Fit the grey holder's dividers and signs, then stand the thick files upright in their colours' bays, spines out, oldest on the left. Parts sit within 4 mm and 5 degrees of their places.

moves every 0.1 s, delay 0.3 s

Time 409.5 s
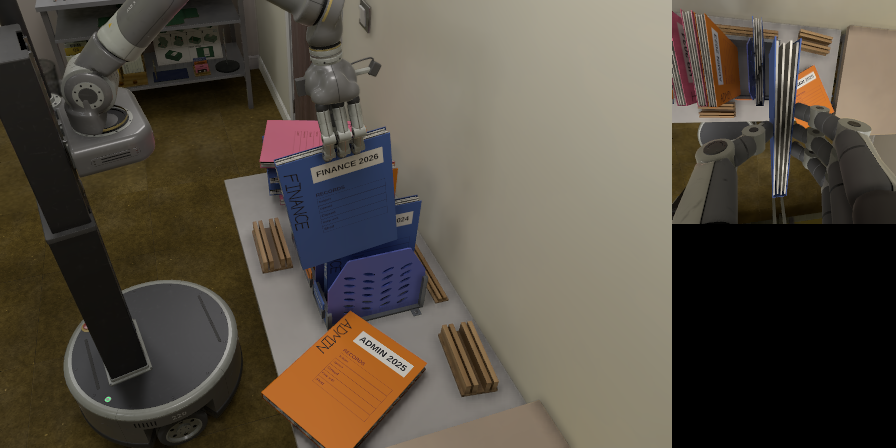C542 R505661485514599490528486405020t500475676i530518678m500518677r470519678e424597561

R522540506e517523500
R519537505e515522499
R514529502e511517498
R509522500e508512498
R505517500e506509500
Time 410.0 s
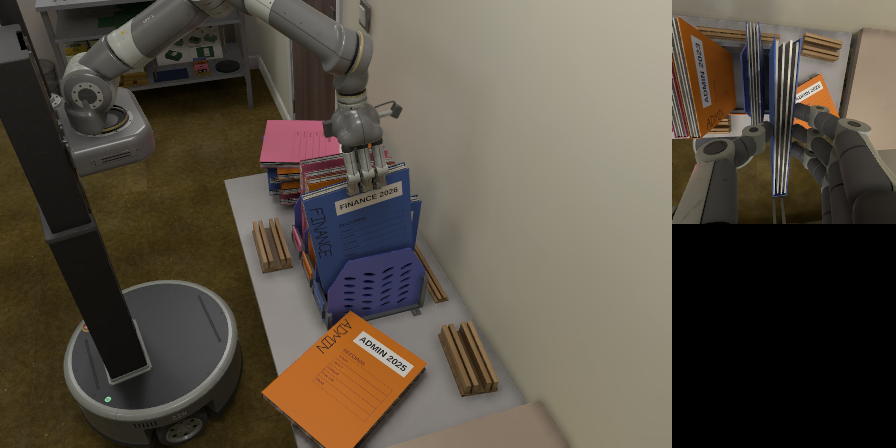C542 R518686488513599490528487405020t500475676i530518678m500518677r470519678e434609561

R503517501500500498500e504506501
R499518501e501503503
R494519500499500497500e501501506
R493518499e499499505
R493514499500500498500
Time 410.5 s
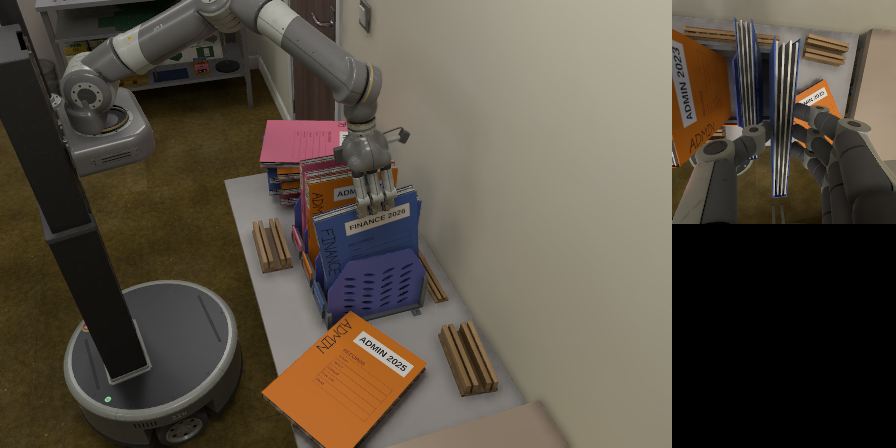C542 R522701488514598490528486405020t500475676i530518678m500518677r470519678e440618561

R496506499500500498500
R498500500
hold
hold
hold
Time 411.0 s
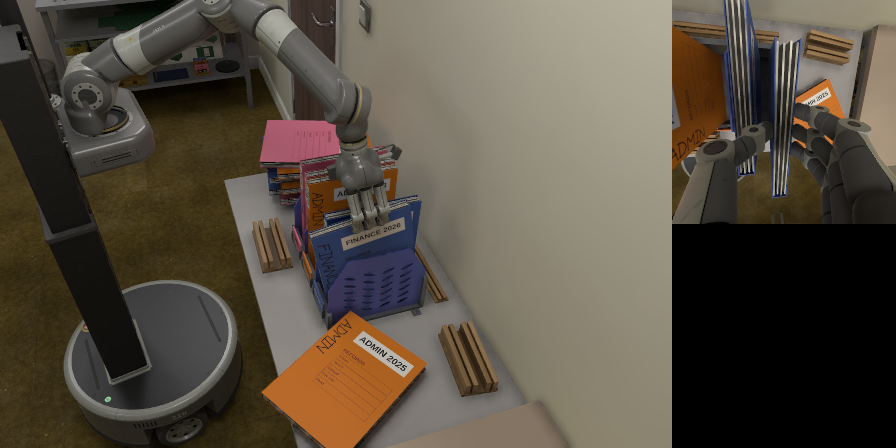C542 R520710487517598489528485405020t500475676i530518678m500518677r470519678e440618563

hold
hold
R499494501
hold
R499495500
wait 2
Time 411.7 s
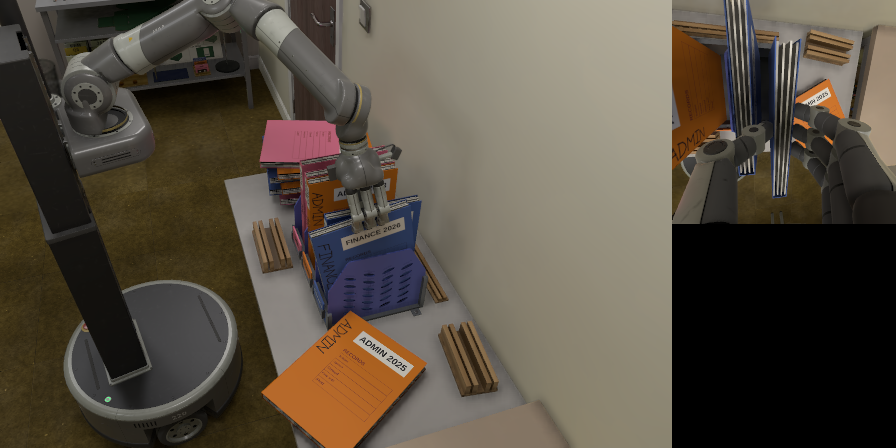C542 R520710488517598489528485405020t500475676i530518678m500518677r470519678e440618563

R498497500
R498498500
R498499500501501499500t500522491r500491498
R499499500
R499498500500500499500
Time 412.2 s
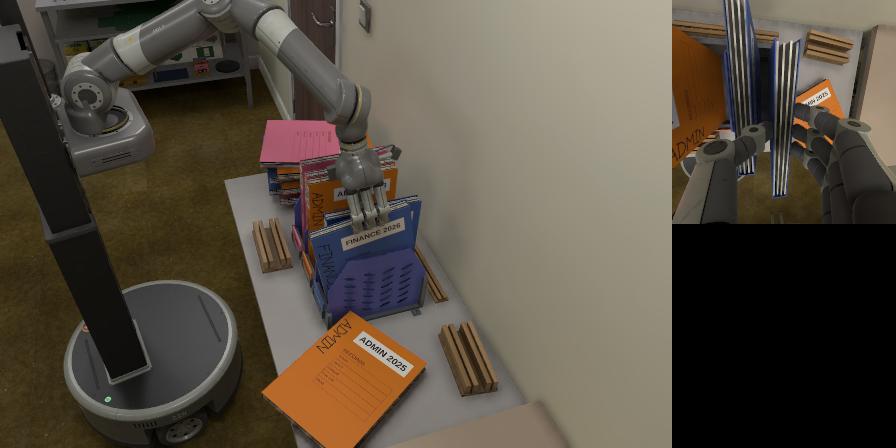C542 R520710487517598489528485405020t500475676i530518678m500518677r470519678e440619563

R499500501t500517494i500492497m500492498r500493498
R499500501t500506498i500497499m500497499r500498499
Rt500499500i500501500m500501500r500501500
Rt500498500i500502500m500502500r500502500
Rt500497500i500503500m500503500r500503500
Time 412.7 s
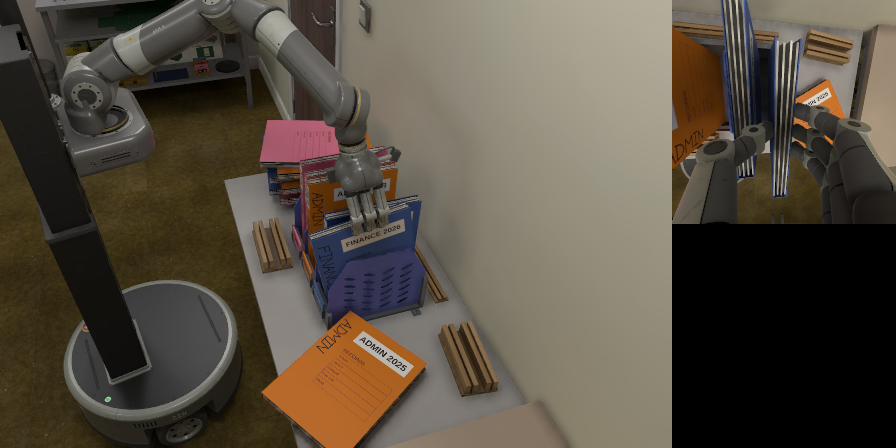C542 R520711487518598490527485405020t500475676i530518678m500519678r470519678e440619562

Rt500496500i500504500m500504500r500504500
Rt500497500
Rt500499500i500503500r500503500
Rt500501500m500502500r500503500
R500498500i500502500r500502500
R500496501t500501499
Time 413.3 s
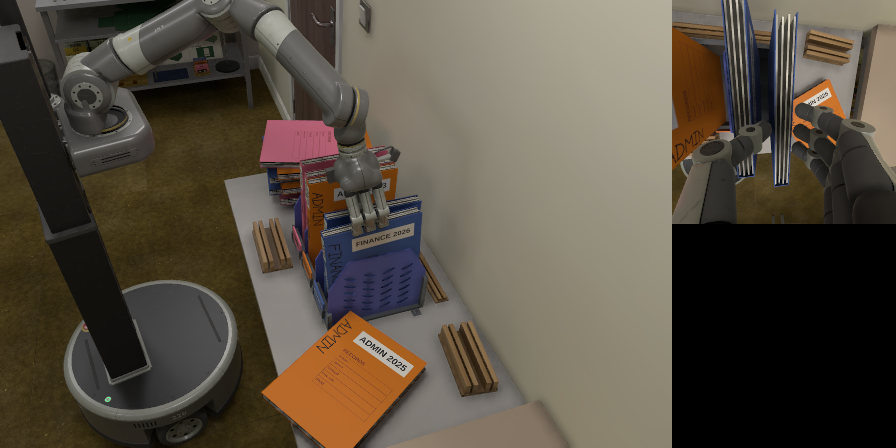C542 R520711487518598490527485405030t500470677i530523678m500523678r470524678e440619562

Rm500501500
hold
hold
hold
hold
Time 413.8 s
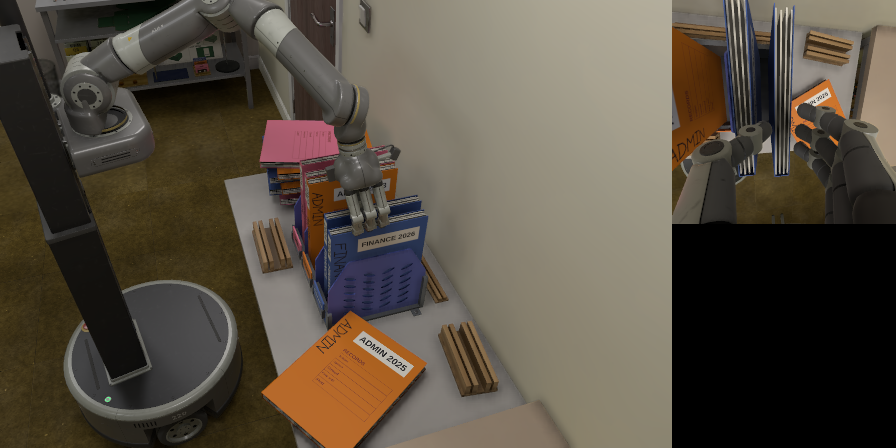C542 R520710487518598490527485405031t500471676i530526678m500525678r470526678e440618562

R500500500
R500501500
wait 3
R498488503500496500500t500492500i500509500m500509500r500509500
R496478508499492501500t500496500i500505500m500505500r500504500
R491477520499488501500t500489500i500511500m500511500r500511500
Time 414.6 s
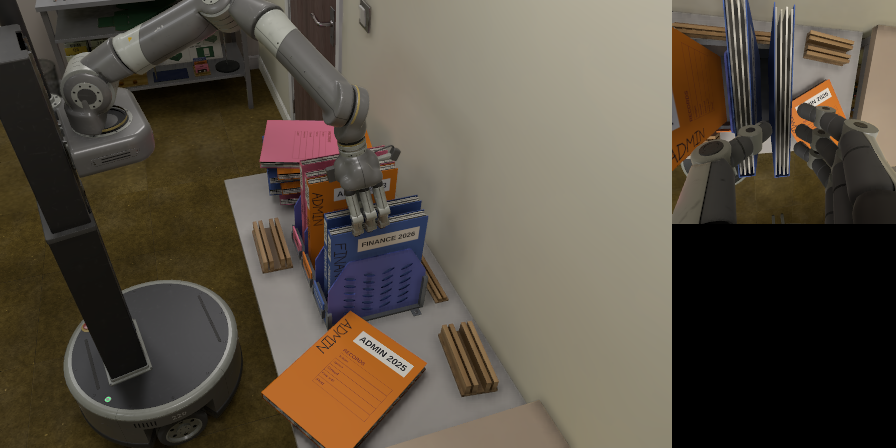C542 R520711487518598490527485405031t500471676i530526678m500526678r470526678e440618562

R486484531500484502500t500496500i500503500m500503500r500503500
R484489537500481503500t500489500i500510500m500510500r500510500
R483493539499481503500t500496500i500503500m500503500r500503500
R483496540499482503500t500489500i500510500m500510500r500510500e480480520
R483497541499482503500t500497500i500503500m500503500r500503500e480482518
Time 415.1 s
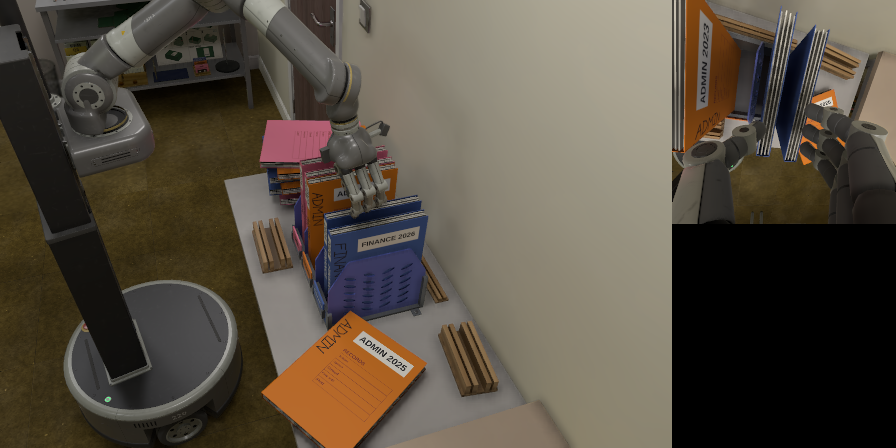C542 R515702498518598493547485413049t500463676i530535678m500535678r470535679e433609566

R483498542500481503500t500490500i500510500m500510500r500510500e478481515
R482499541500481502500t500497500i500503500m500503500r500503500e478482513
R483500542499481502500t500489500i500511500m500511500r500511500
R484501543499482502500t500496500i500503500m500503500r500503500
R484503544499482502500t500489500i500510500m500510500r500510500
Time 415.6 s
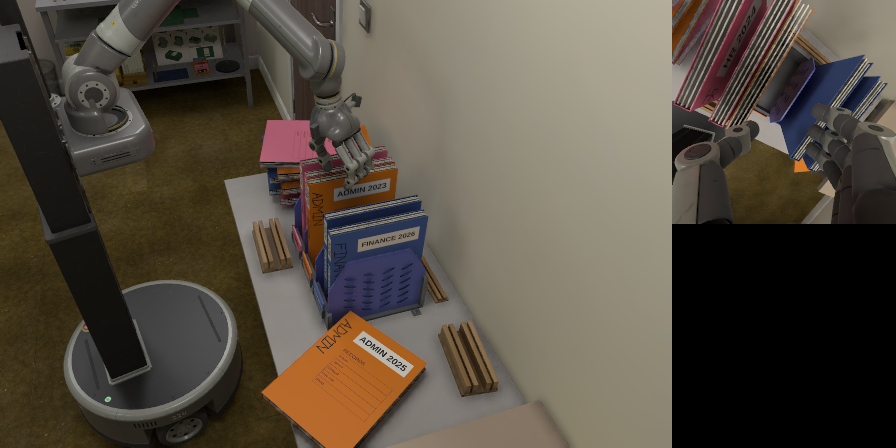C542 R505700521516599497576486437070t500452676i530546679m500546678r470546679e421597576

R484504544499481502500t500496500i500503500m500503500r500503500
R484506545499481502500t500489500i500511500m500511500r500511500
R484508544499482502500t500496500i500504500m500504500r500504500
R484512545499482502500t500489499i500511499m500511499r500511499
R483514545499481502500t500496499i500504499m500504499r500504499e487497511
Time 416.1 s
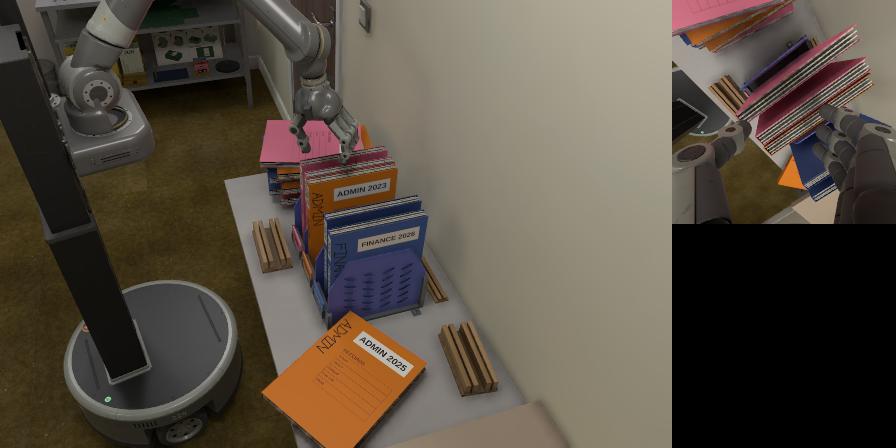C542 R496701545514599500594487469089t500443676i530555679m500555678r470555679e408588582

R483516545499481502500t500489500i500511500m500511500r500511500
R483518545499482501500t500497500i500501500m500501500r500502500
R482521545499482501500t500489500i500508500m500508500r500508500
R482524544499482501500t500497500i500501500m500501500r500501500
R483526543499482501500t500490500i500510500m500510500r500509500
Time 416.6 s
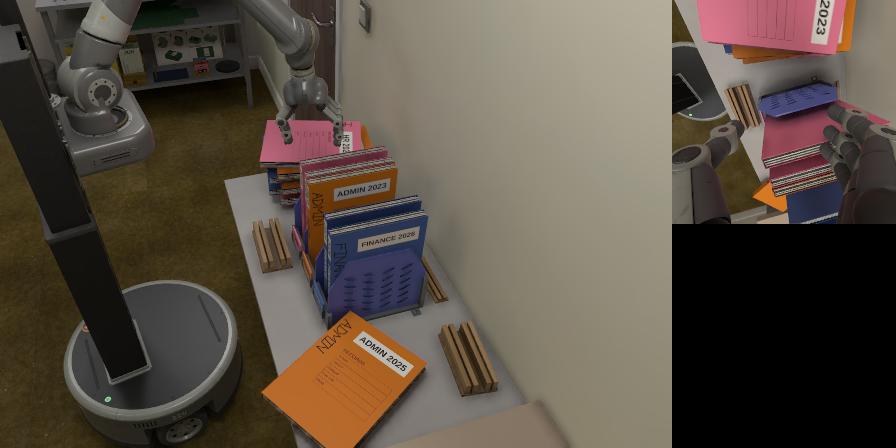C542 R486709571511599502599489505113t500432676i530568678m500568678r470568679e400585588

R483528542499482501500t500485500i500510500m500516500r500515500
R482530540499482501500t500484501i500513501m500515501e503510518
R483532540499482501500
R484535537500483501500i500507500m500506500r500507500
R486536532500484502500t500496499i500506499
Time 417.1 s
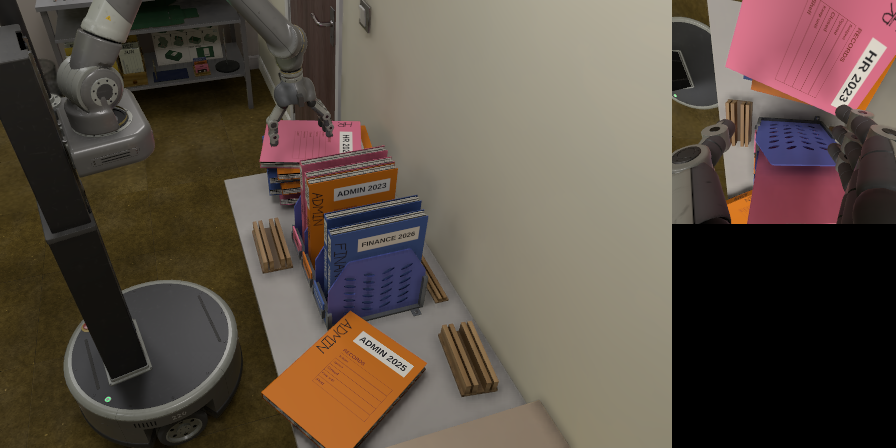C542 R476724595508600503592492539142t500417676i530579679m500582678r470582679e398587594

R491532521501488501500m500502499
R496526510501492500500
R498515503501496500500
R499505501
hold
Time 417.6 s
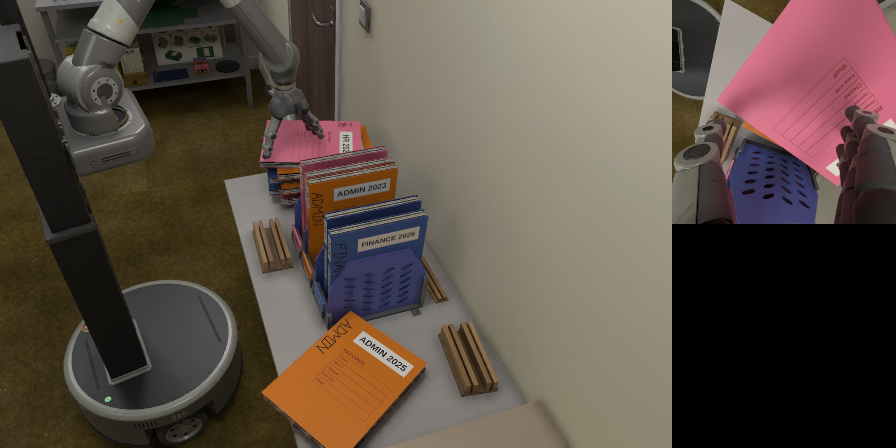C542 R469742611505600504577494564152t500408676i530590678m500590678r470591678e403595603

R500500499500500500500
hold
R500500500
hold
R500506500
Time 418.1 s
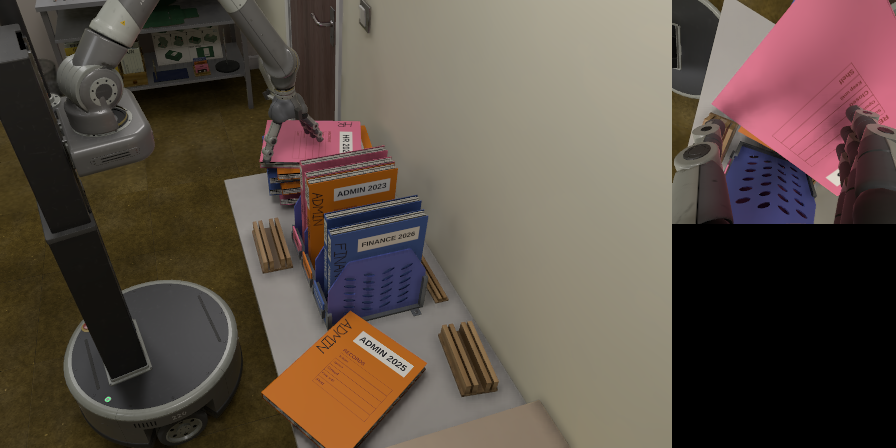C542 R469745612505600504575494566152t500407675i530590678m500590678r470591678e406597603

R500513499
R500516499
R500513499
R497507502500504500500
R495506506500508501500
R493505510499511502500r500498500
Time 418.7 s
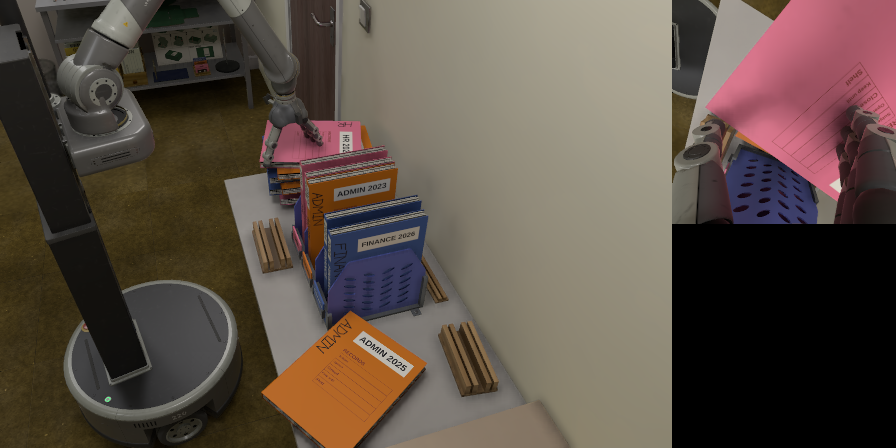C542 R469750611505600504575494566152t500407675i530590678m500590678r470591678e409600604

R490504515499515502500t500501501m500499501r500497500
R489504517499519502500
R488504518499521502500r500496501
R489504518499521502500e481511528
R490504519499521502500t500502501m500498501e481512528
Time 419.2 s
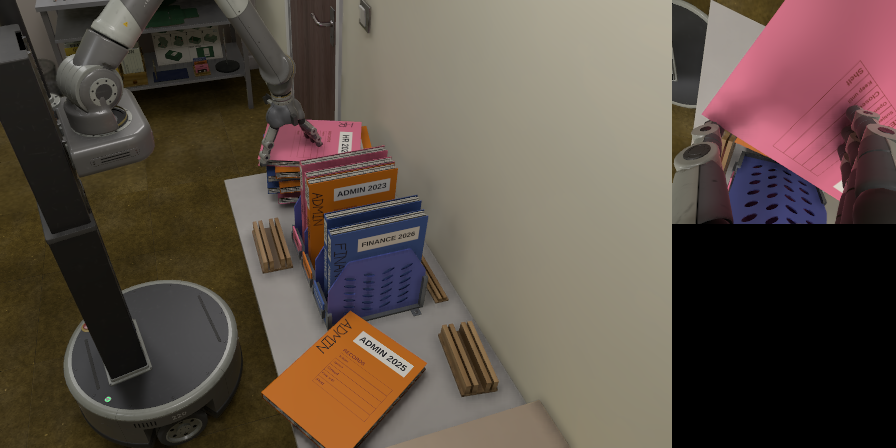C542 R466750615507600505582491557152t500406675i530591678m500591678r470592677e406600606

R492505518499518502500r500496502
R494504512499512502500
R499500501499503502500
R503494493499496502500m500497501r500496502
R505484492499496502500r500496502
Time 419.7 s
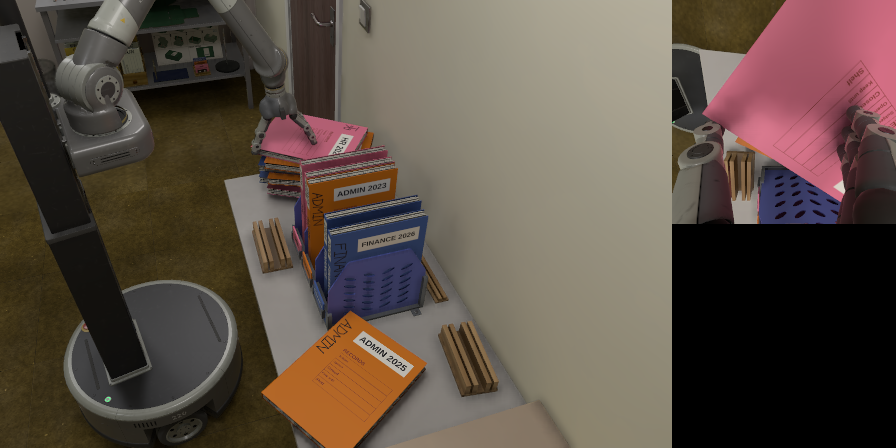C542 R461750624507600503594492532152t500407676i530591678m500592678r470592677e398602616

R508477497500498502500m500499500r500499500
R521482511499498503500t500500499m500501499r500502499
R535490524498496503500
R542497530498495503500
R542498530499495503500t500499500m500501500e522531512
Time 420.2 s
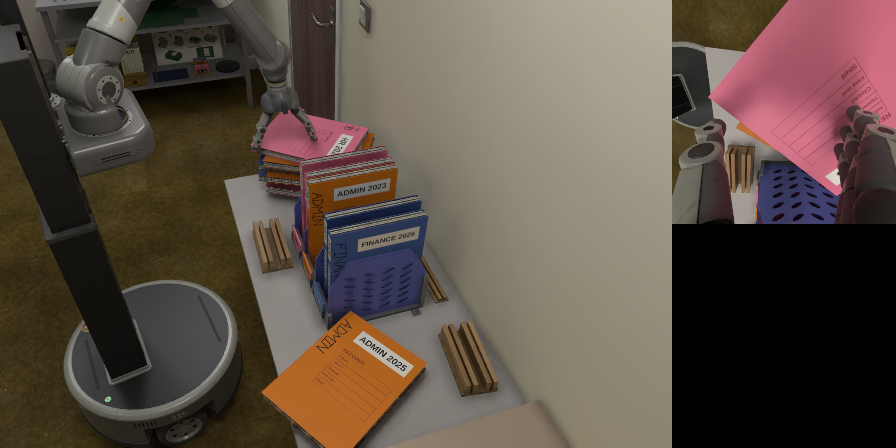C542 R463744623506600503593494536152t500408676i530591678m500589679r470588679e396599614

R541498529500495502500r500501500e523533510
R541499530500495502500
R539500531499495502500
R538501528500495501500
R528506521500496500500
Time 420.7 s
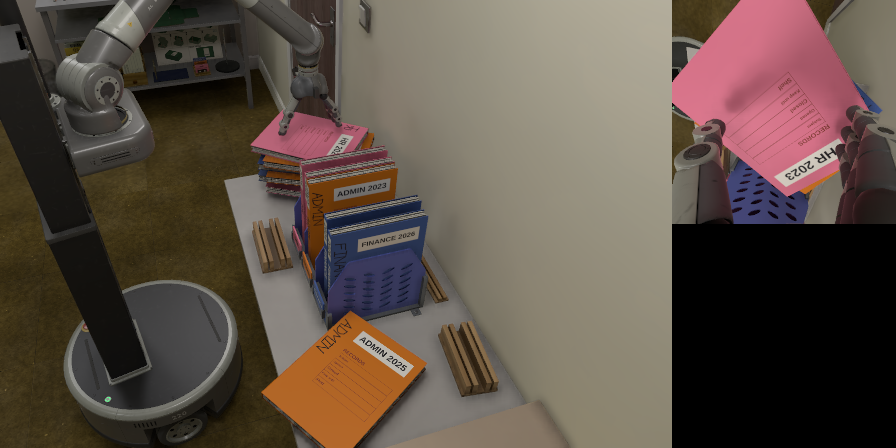C542 R484741638499600500589501545152t500407676i530591678m500591678r470590678e407614620

R517511513500497500500
R508508507
R504503502
hold
hold
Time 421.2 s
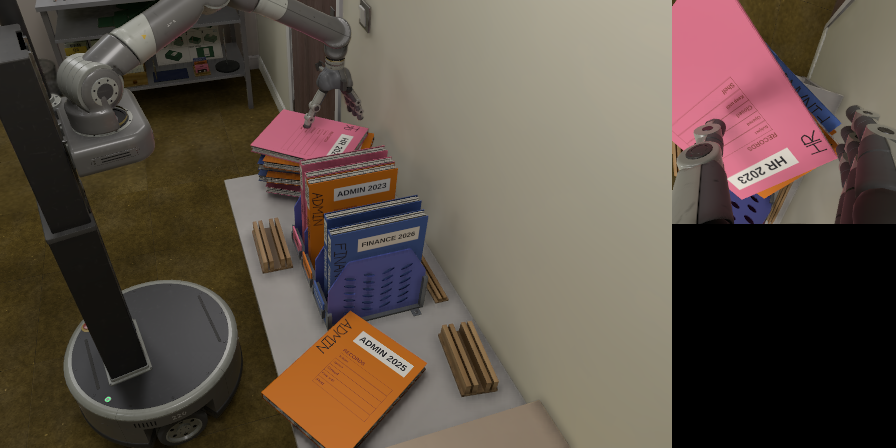C542 R501744651496600497585505552152t500407676i530591678m500591678r470591678e419634621

hold
R501507498500501500500
R503513495500502500500
R503516496500502500500
R502514498
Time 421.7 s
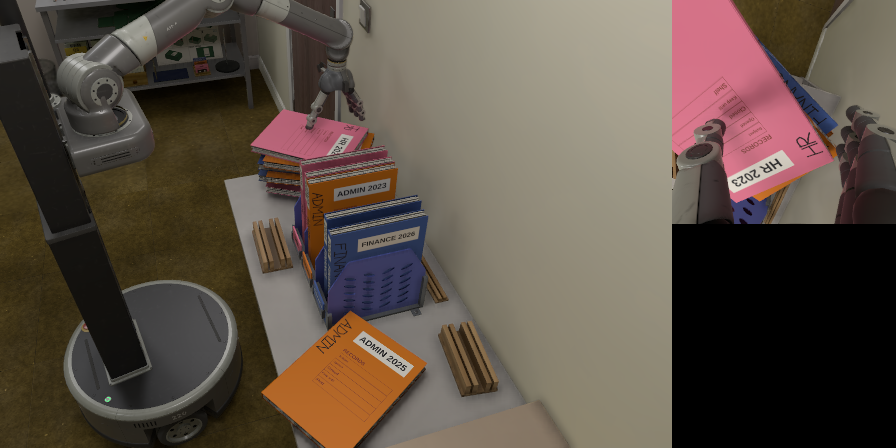C542 R502745651496600498585504552152t500407676i530591678m500591678r470591678e420635621

R501509496500505500500
R502507491501509499500
R503506487501513499500
R504506483501517498500
R505506479501521498500
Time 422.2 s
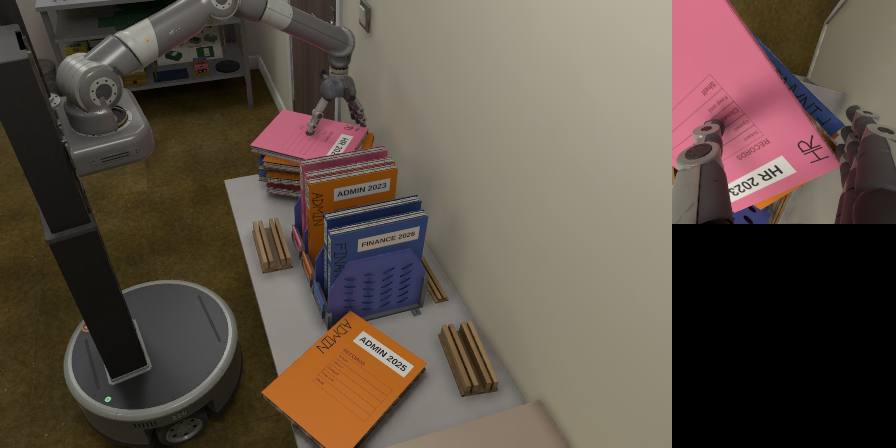C542 R503750649495600497588506547152t500406675i530591678m500591678r470591678e423640620

R504505478501523498500t500502501e498495501
R504505476500523498500t500503501r500498500
R502505475500523498500
R501505473500523498500t500504502
R499505472500523498500r500499501
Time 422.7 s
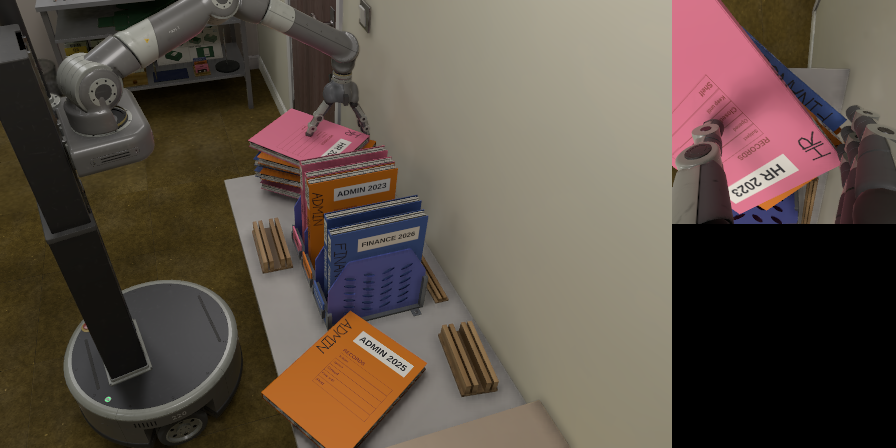C542 R505750642494600499597506523152t500405675i530591678m500591678r470591678e423639619

R497505473500523498500t500505503
R495505473500524498500
R493505473499524498500t500505502
R491506474499524498500t500505502
R489506476499523498500r500497501
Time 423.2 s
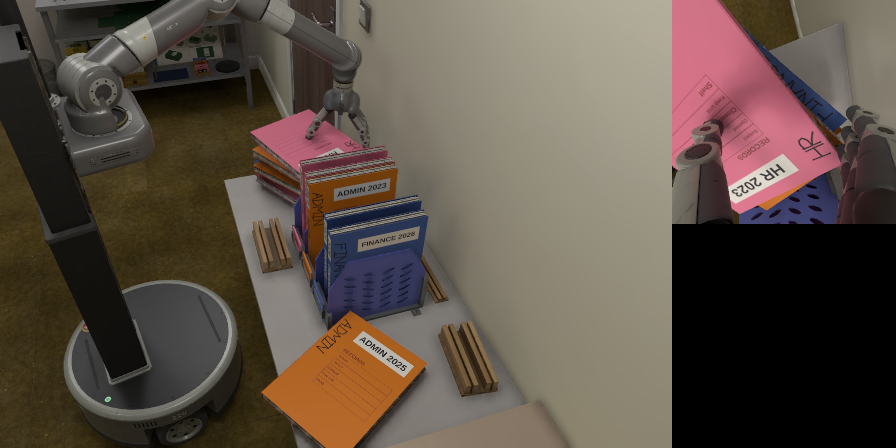C542 R505750629494600501599506490152t500406675i530591678m500591678r470591678e424634617

R488506476499523498500t500505502
R487506477499524498500r500496502e489493508
R485506477498524498500
R483506479498524498500r500495502
R482506480498524499500t500505502
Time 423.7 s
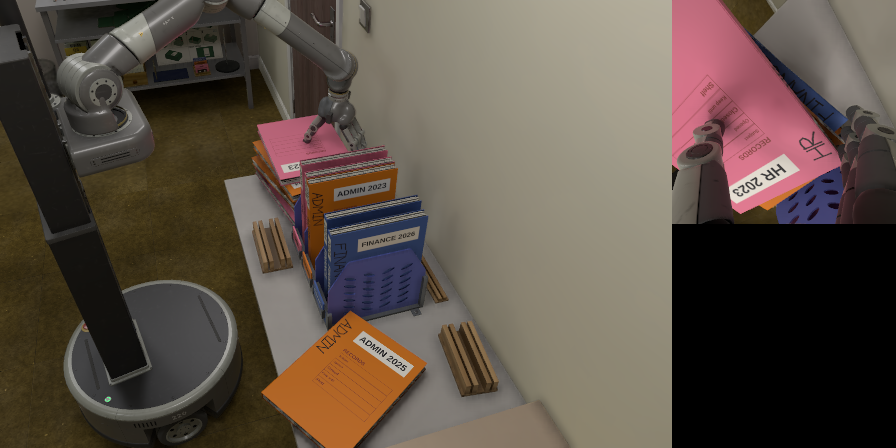C542 R501750616494600503590507457152t500407676i530591678m500591678r470592677e422629616

R480506481498524499500r500494502
R480506483498523498500
R482506487498520499500r500493503
R487505491498515499500t500506503r500493503
R497501499498505499500
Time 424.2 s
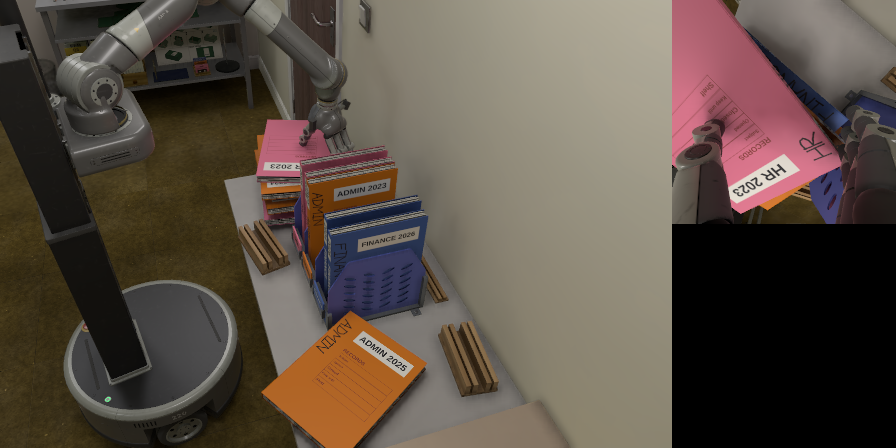C542 R494750605496600505571506429152t500407675i530591678m500591678r470593677e418624617

R505497506498497499500r500493503
R505497506498497499500r500493503
Rr500499501
Rr500503499
R501500500t500501500r500504498
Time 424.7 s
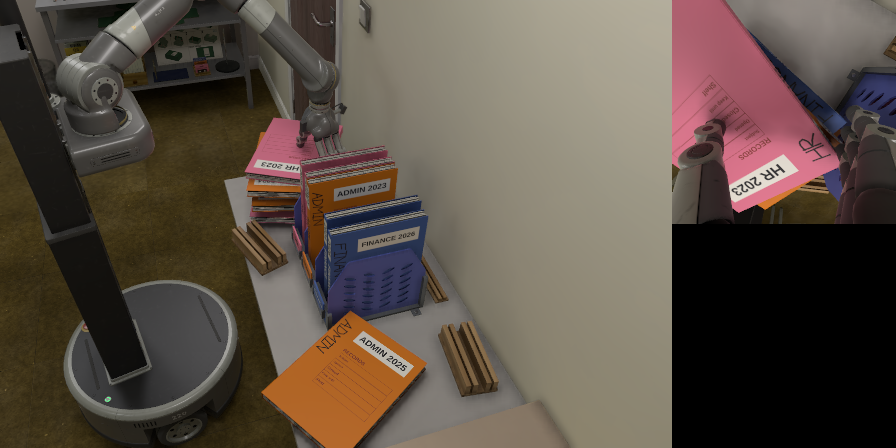C542 R490750602496600505563506422152t500408677i530591678m500591678r470588679e416621617

R502499500t500503499i500496500m500496500r500499498
R503489501500502499500i500495500m500495500r500497499
R503480502501505500500t500506499i500492500m500492500r500493499
R500478501502510502500t500502499i500496500m500496500r500496500
R498483499503515503500t500502499i500496500m500496500r500496500e497495499
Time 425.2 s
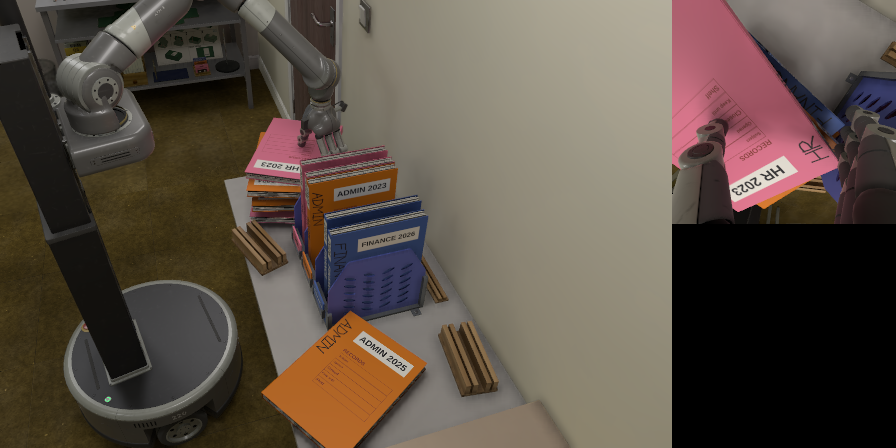C542 R491749603497600504563505423152t500411677i530589678m500589678r470588679e415622618

R496489498504518503500t500502500i500496500m500496500r500496500
R494493497504518504500t500502500m500496500r500496500
R492495497504518504500t500503500i500496500m500496500r500496500
R492497496504518504500t500503500i500496500m500496500r500496500
R491499496504517504500t500503500m500496500r500496500
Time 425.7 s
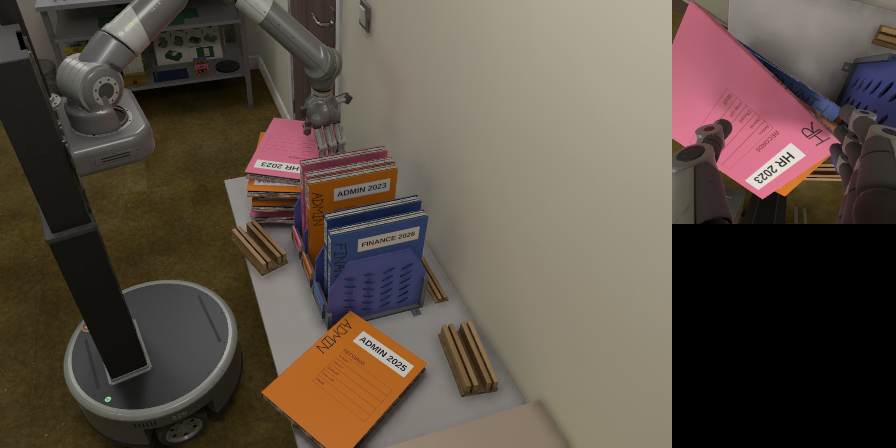C542 R491739603495599509544510411140t500417676i530580679m500580678r470580678e413617617

R491499497504517504500t500507500i500496500m500496500r500496500
R490499497504518505500t500503499m500496499r500496499
R490500496503518505500t500506500i500496500m500496500r500496500
R490500496503517505500t500502500i500496500m500496500r500496500
R490500496503517505500t500503500i500496500m500495500r500495500e500501501
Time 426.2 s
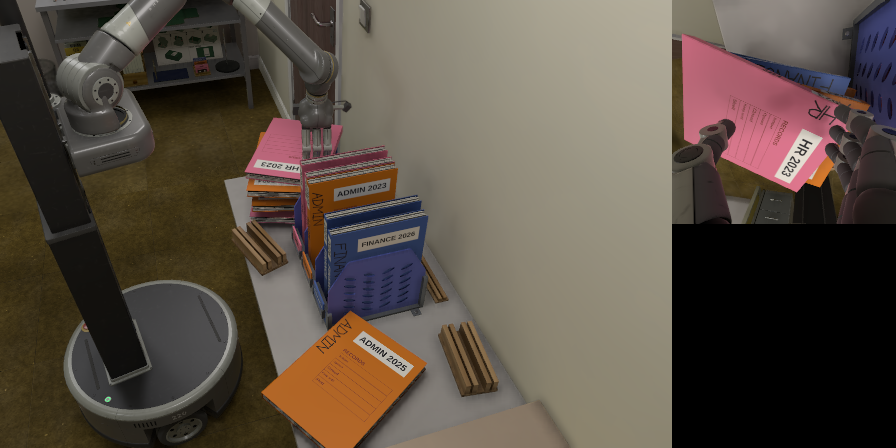C542 R486738602493598519510520402129t500422677i530574679m500574679r470573678e413615615

R490500495503518505500t500503500i500496500
R490501497503518505500t500504500i500496500m500495500r500495500
R490500497503517506500i500496500
R490500496503517506500t500507500i500496500m500495500r500495500
R491500495503517506500t500504500i500496500r500497500
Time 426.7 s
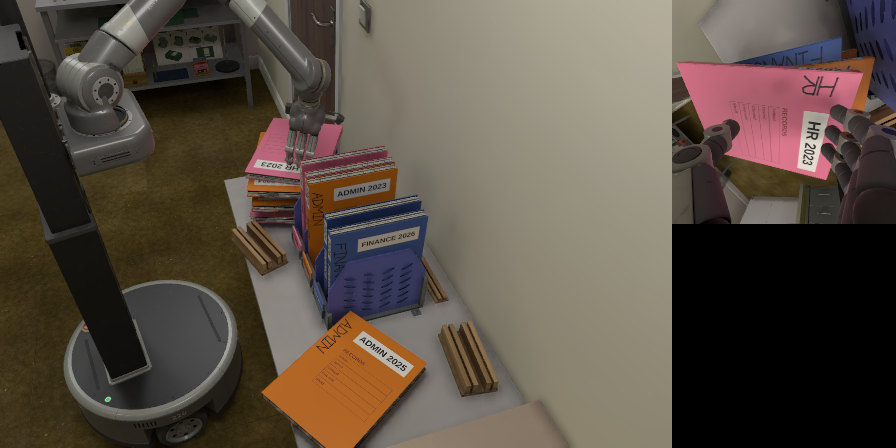C542 R480738600491596528474525407116t500427676i530569678m500567678r470567678e413615615

R490500495503517506500t500504500i500496500m500495500r500496500
R491500495503517506500t500503500i500496500r500497500
R490500495503517507500t500504500i500496500m500495500r500495500
R491500495503517507500t500504500i500496500m500497500
R492500495503517507500t500504500i500496500m500496500r500495500e503504500
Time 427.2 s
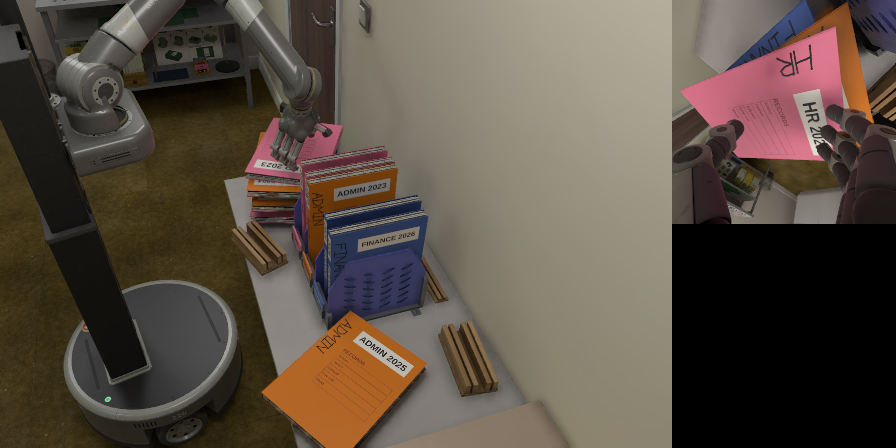C542 R475738598492593536442525423105t500433676i530563678m500561678r470561678e413614614

R491501495503516508500t500504500i500495500m500497500
R492501495503516508500t500504500i500495500m500495500r500496500
R492501494503517508500t500504500i500495500r500497500
R493500494503516508500t500508500i500495500m500495500r500495500
R493500495503516508500t500504500i500496500
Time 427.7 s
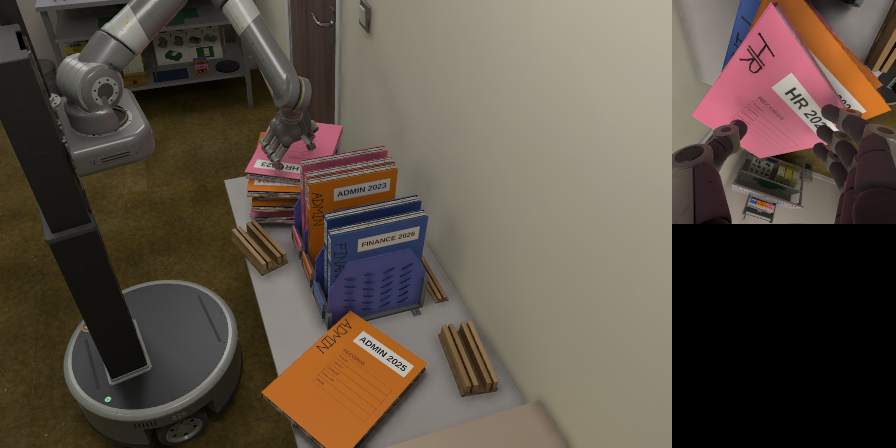C542 R470738595493590544417519448094t500438676i530557678m500555678r470555678e414615614

R494501494503516508500t500507500i500495500m500495500r500495500
R494501493504516508500t500501500i500498500m500498500r500498500
R494502493504516509500t500507500i500495500m500495500r500495500
R495502493503516509500t500504500m500497500
R495501493503516509500t500504500i500495500m500495500r500495500
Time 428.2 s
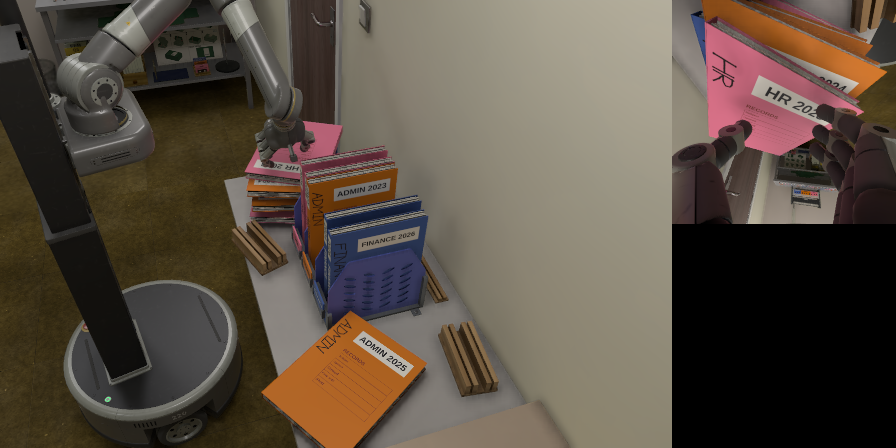C542 R466738592495586551403507478081t500444676i530550678m500549678r470549678e417616612

R495501493504516509500t500505500i500496500
R496502492504515509500i500495500m500495500r500496500
R497502492504515510500t500505500
R497502492503515510500t500505500i500495500m500495500r500495500
R497502492503515510500t500505500e508509496
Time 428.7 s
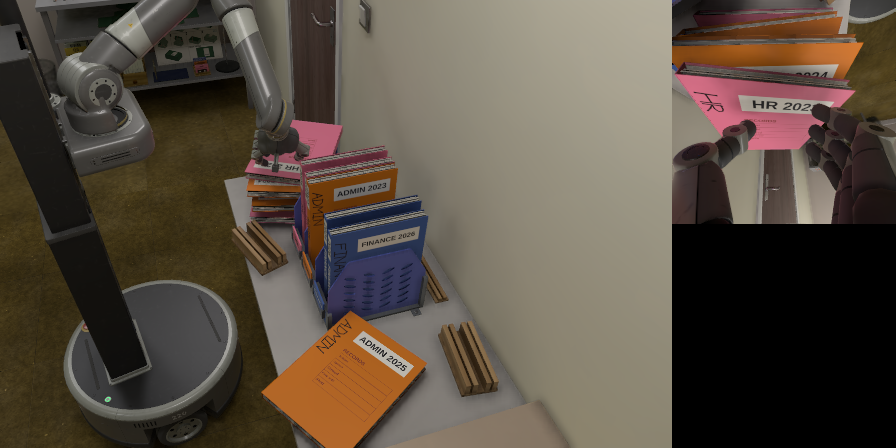C542 R463738588498581558401490510070t500450676i530544678m500544678r470544678e421618609

R497502491504515510500t500505500i500496500m500496500r500495500
R497502491504515510500t500506500i500497500m500497500r500497500
R497503491504515510500t500504499
R498503491504515510500t500509498i500495499m500495499r500496499
R498503492504514511500t500502500i500498500m500499500r500499500
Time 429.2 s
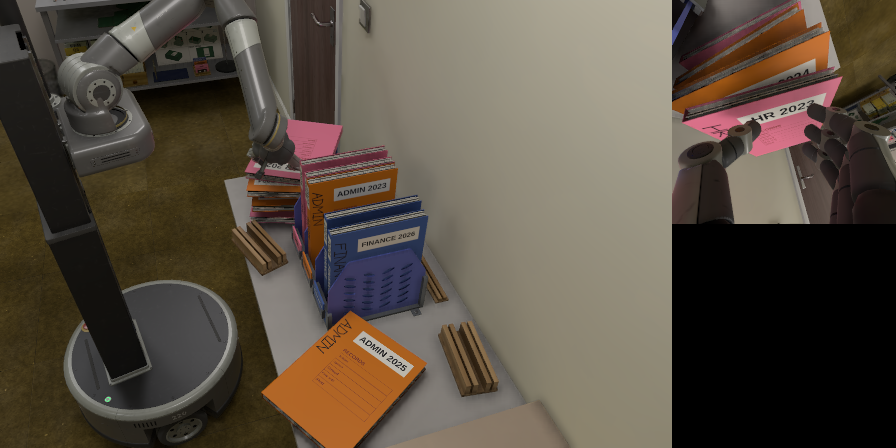C542 R461740584500577564412470537058t500457676i530538678m500538678r470538678e426622605

R497503492505514511500i500500499
R497503492505514511500i500501500
R498503491505514511500i500501500
R498504492505514511500
R498504492505514511500
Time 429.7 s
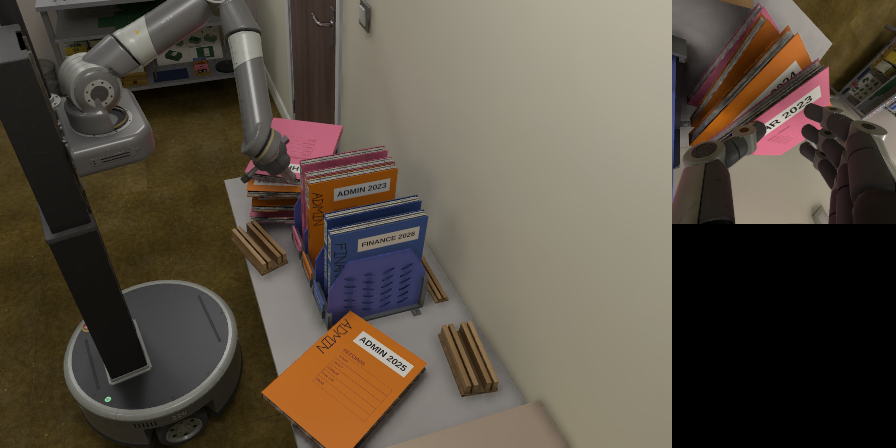C542 R460741579504572569434450556049t500463676i530534678m500535678r470535678e431625600

R498504493505514511500
R498505494505514512500
R498506495505513512500
R499506497505513511500
R500507498506513511500
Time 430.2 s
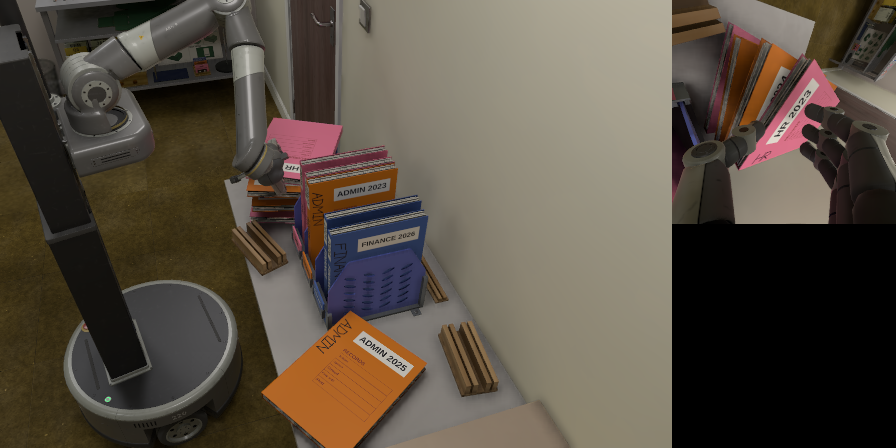C542 R459743575509566574464433565050t500462676i530535678m500535678r470535678e437630594

R500510502506513512500
R501512505506513511500
R501512507504510508500
R500511508503506505500
R500509509502502503500t500494501
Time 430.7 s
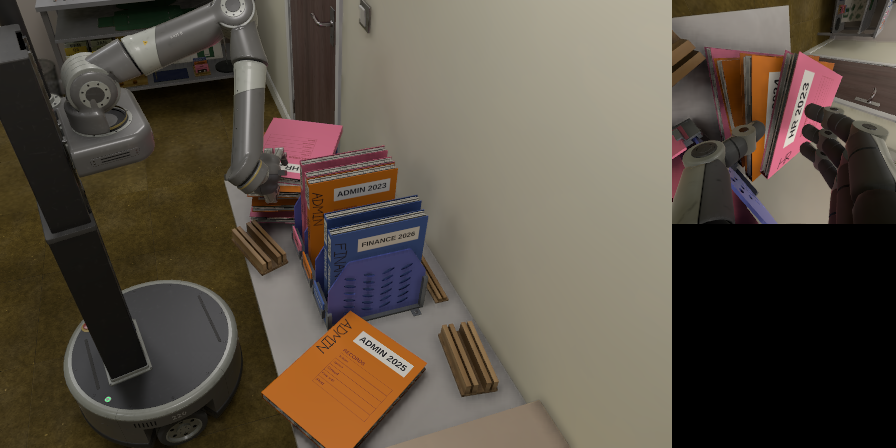C542 R459747574514561578498421562050t500462676i530535678m500535678r470535678e441637591

R500507507t500490502
R500505505501500500500t500486503
Rt500484504
Rt500482504
Rt500480504
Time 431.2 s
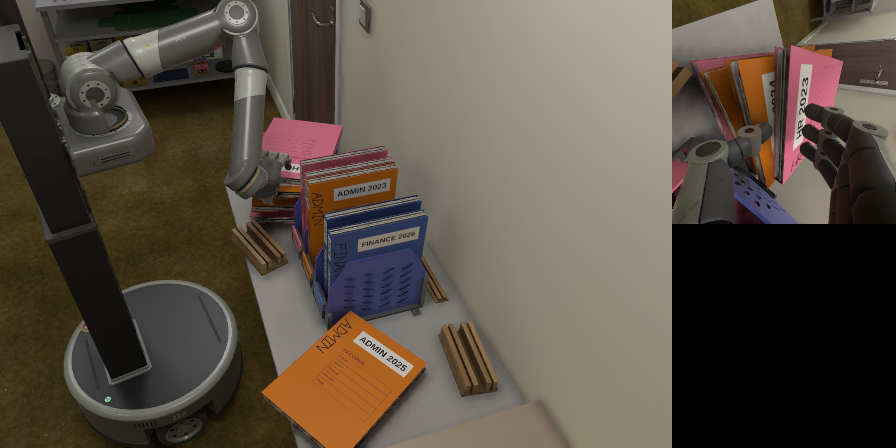C542 R459750576517559579512419558039t500472673i530535678m500535678r470535678e441641593

R499504504t500476504i500502500m500502500r500502500
R497502505501496496500t500466503i500509500m500509500r500509500
R494498505502492493500t500463502
R491494504503489490500t500462501
R488493503502487488500t500467501i500501500m500501500r500501500
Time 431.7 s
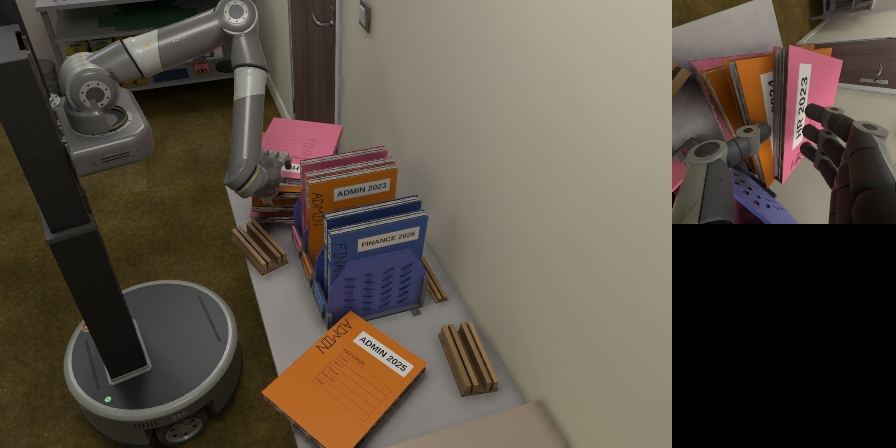C542 R459750576518559579512419558043t500470674i530536678m500536678r470536678e441641593

R487492503502486487500t500466499i500503500m500504500r500503500
R488491503502486487500t500469498i500504500m500505500r500504500
R489491502502486487500t500472497i500505500m500505500r500505500
R490491502502486487500t500478497
R492491503503486487500t500486498
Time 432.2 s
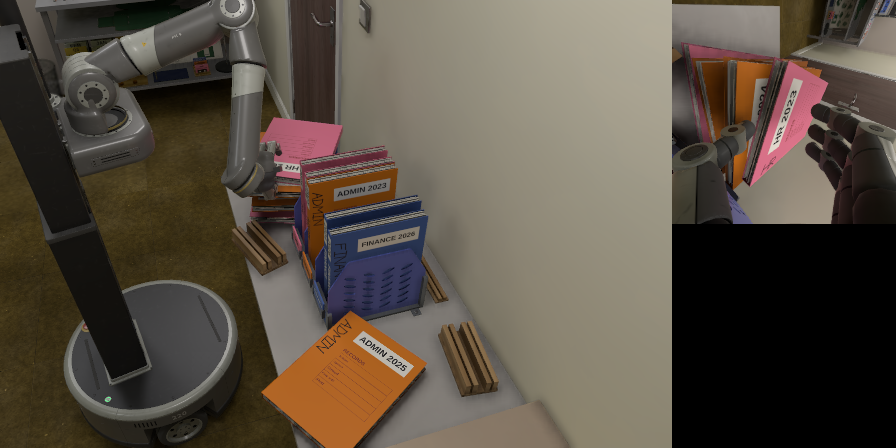C542 R455744579513553584481418554076t500446676i530544678m500545678r470544678e442633585

R492492504503486487500t500495499i500503500m500503500r500503500
R492491505503486486500t500515502i500499500m500499500r500499500
R492491505503487486500t500520502i500501500m500501500r500501500
R493492505503487487500t500512501i500505500m500504500r500504500
R493493506503486487500i500505500
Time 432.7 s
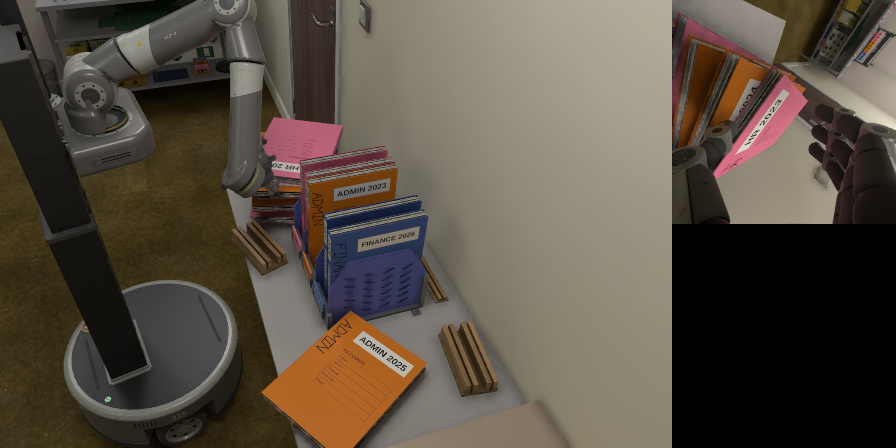C542 R449739581503547588448425541100t500426674i530549678m500549678r470549678e441626576

R493493506503487487500t500504500m500504500r500504500
R493494506503487488500t500501500i500504500m500504500r500504500
R493494507504487488500t500501500
R494494507504487487500
R494495506504487488500
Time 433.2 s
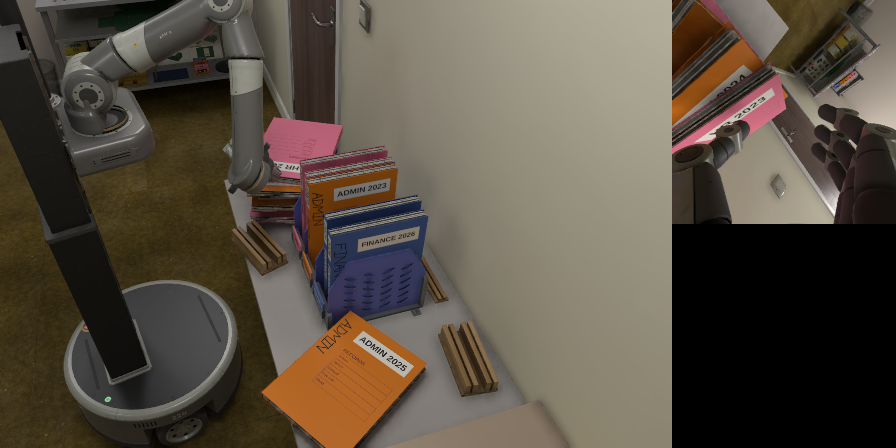C542 R445734584492542590423440521088t500442676i530553678m500553678r470553678e440620570

R493495507504487488500t500498500i500503500m500503500r500503500
R494495507504487488500
R494495507505486488500t500496500i500503500m500504500r500504500
R494496507505486488500i500503500m500503500r500503500
R495496507505487488500t500497500
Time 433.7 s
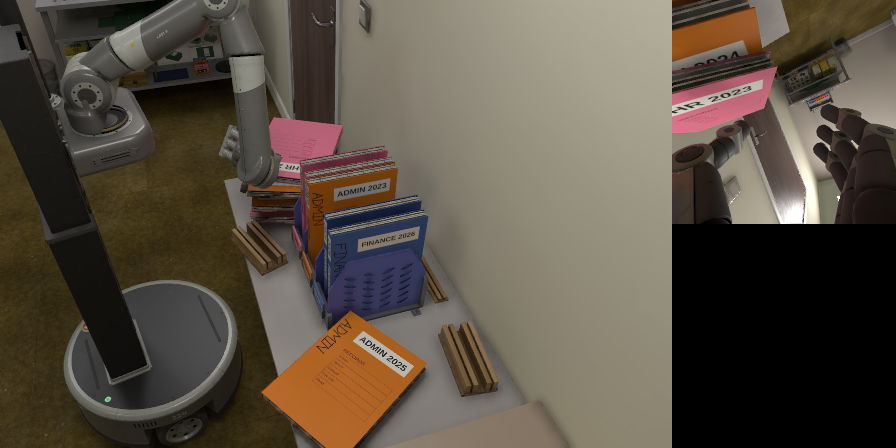C542 R441731588478538590408460495092t500441676i530557678m500557678r470557678e439617566

R495496507505487488500
R495496507505487489500t500497500i500503500m500503500r500503500
R495497507506487489500t500497500
R495497507506486489500
R495497506505486489500
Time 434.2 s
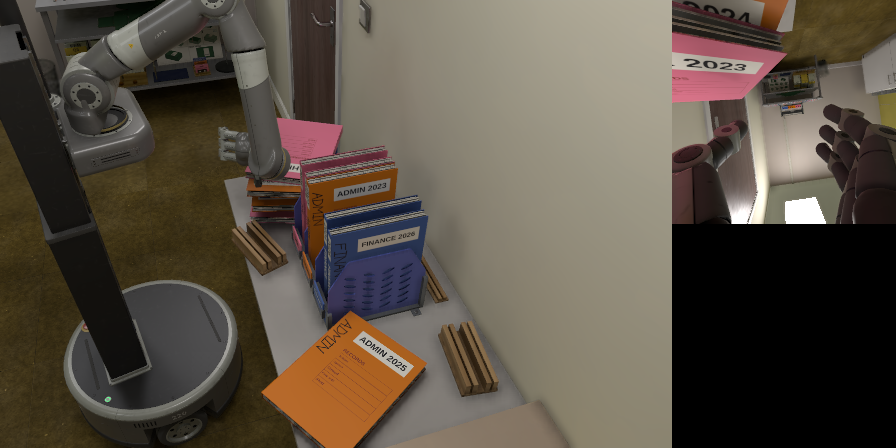C542 R438729592464537586407485467099t500438676i530560678m500560678r470560678e437614565

R495497507506486489500t500497500i500503500m500503500r500503500
R495497507506486489500
R496498506506487489500t500497500m500503500r500503500
R496498507506487490500t500496500i500503500m500504500r500504500
R496498507506486490500m500503500r500503500
